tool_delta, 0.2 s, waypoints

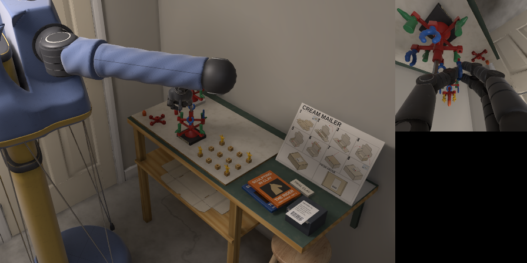R -97 1089 1806, -10 81 58, -99 -12 0, 0, tips 0 -10 176, 15 9 178, -15 8 177. Base. Camera 1300, 0 57 82, 100 1 0

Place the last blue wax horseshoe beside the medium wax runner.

R510503523499497497500t500509496i500490496m500493497 B500500500
